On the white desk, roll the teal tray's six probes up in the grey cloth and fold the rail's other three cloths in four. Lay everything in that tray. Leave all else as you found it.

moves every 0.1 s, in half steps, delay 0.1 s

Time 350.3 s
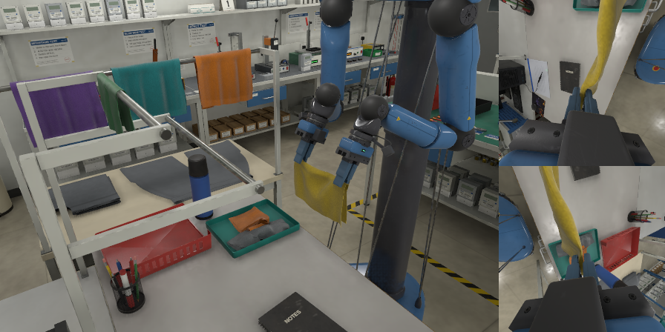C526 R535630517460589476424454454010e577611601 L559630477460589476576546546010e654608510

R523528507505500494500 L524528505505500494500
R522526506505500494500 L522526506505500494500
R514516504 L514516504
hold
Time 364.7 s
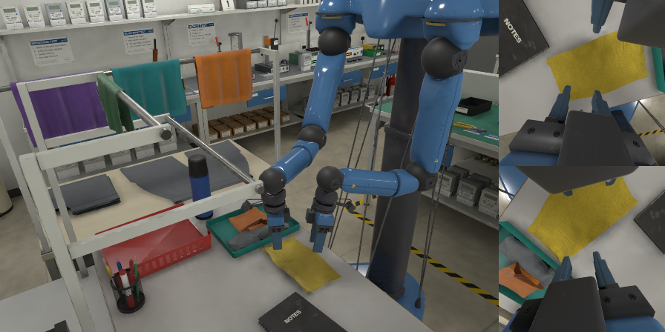C526 R514684484505600503505503400044e550623552 L544684478484598492495507600043e629639503

R514500489500472496500 L506502529503470504500
R513500486499472497500 L502502528504472506500
R513502486499472497500 L502502528504472506503
R514502489500470496503 L503502530504472506500
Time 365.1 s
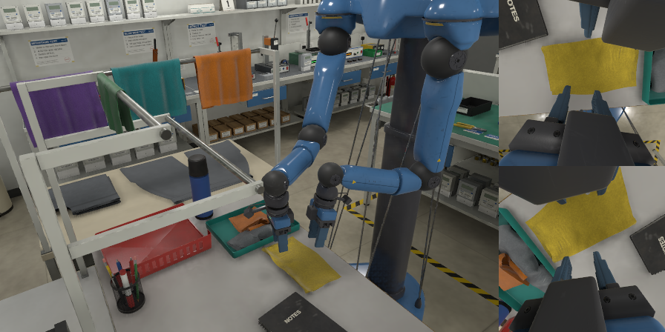C526 R517684481506600504527502404044e550621549 L544684484482598491473504596043e632639504

R514502489500470496500 L501502529504472506500
R514502489499472497500 L499502530505472504500
R514502489499474497500 L498504528503474504500
R508502493499484497500 L499502517501484503500
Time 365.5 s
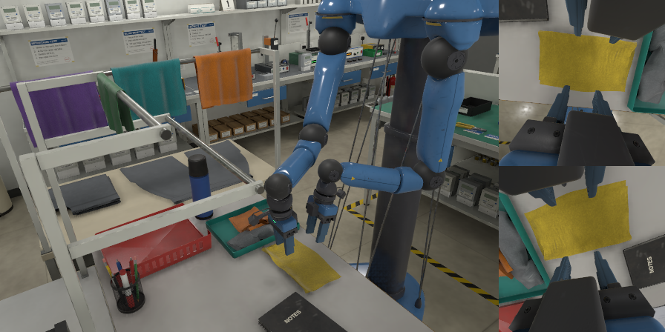C526 R520685478508600505547501412047e550620547 L545685491481598489452501588046e635638504

hold
hold
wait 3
R501500503
hold
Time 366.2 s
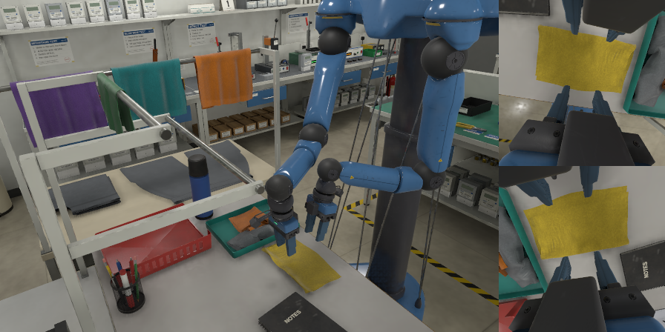C526 R520685478509599505551500414047e550619546 L544685492480597488448500586046e635638504

hold
hold
R500510500 L498510499
R500520500499500502500 L496522498503500499500
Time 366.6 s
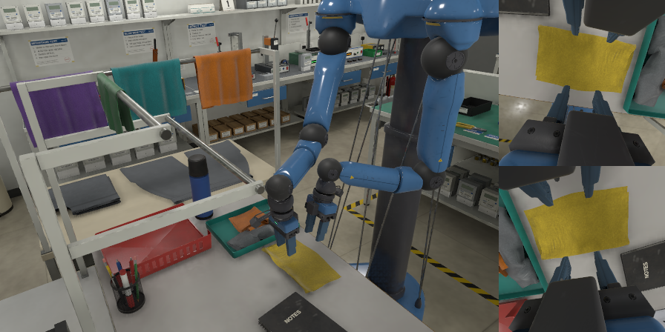C526 R521686478509599505551500414047e551619546 L544685492480597488449500586046e635638504

R498524499 L497526496504500497500
R498524499 L497524496502500496500
R499524497499498502500 L496524498502500496500
R501524498 L496524498
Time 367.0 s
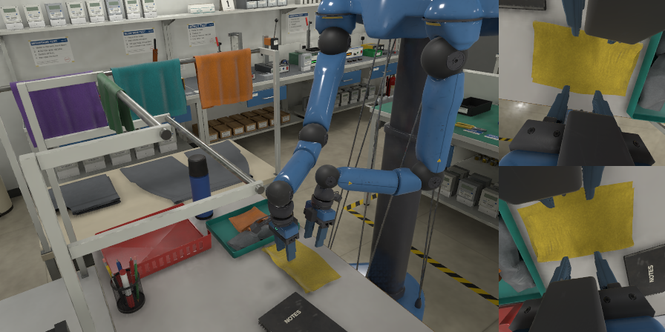C526 R520691478508600505551500414047e550619546 L544691492483598490448500586046e634639504

R500522500 L496524498501500498500
R500522500 L496524498502500496500
R498524499499500502500 L495524496
R499524497 L497524496502500496500
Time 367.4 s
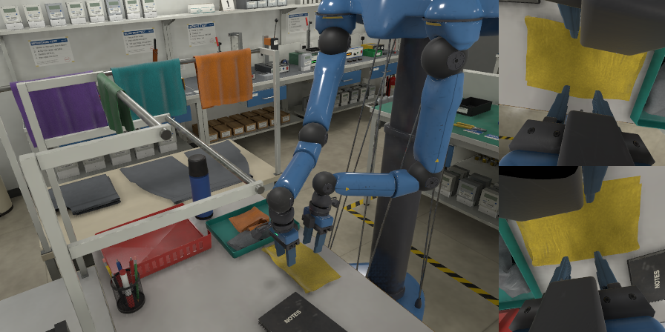C526 R520696478507600505552501415047e550618544 L543696491485598491448500586046e632639504

R501524498497500501500 L496524498
R500524500 L495522497501500498500
R500524500499500502500 L497524496502500496500
R499520497 L498522499
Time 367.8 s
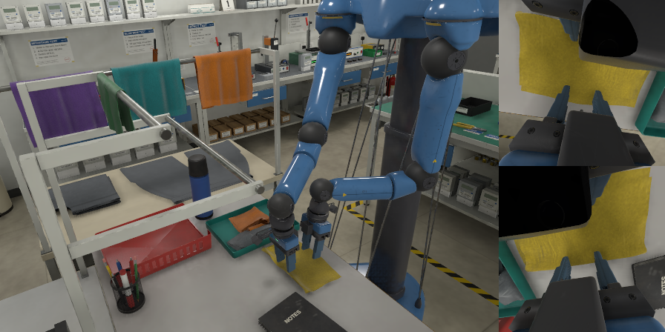C526 R520702477506600504552500415047e549617543 L542702490487599492448500586046e629639503

R499512497 L498514499
R500504500 L500504500502500501500
L500498500
hold
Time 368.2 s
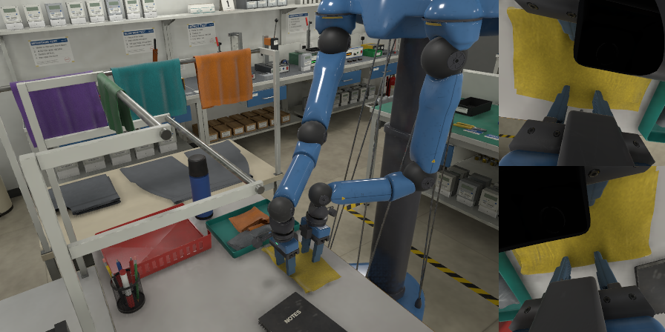C526 R520704477506600504552500415047e549615541 L542705490488599493448499586046e628639503

hold
hold
R500502500 L500500500
R500504500 L500502500
R500506500
